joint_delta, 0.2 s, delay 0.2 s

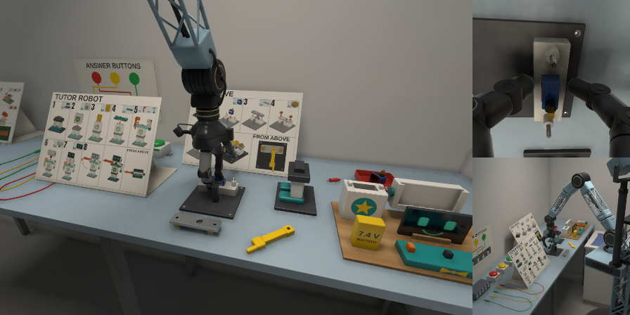R joints 4 38 7 111 -10 29 -7, 695 12 55, 6 -1 -100, 95 30 5, 37, tips 0 -31 176, 30 124 158, 0 29 178, -30 121 161. Torso joints 491. Base. Camera 246 -341 369, 78 48 -41, 53 -85 0

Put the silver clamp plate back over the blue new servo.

R506472507499506529492501t500500501i500500500m500501500r500505496 B500500500
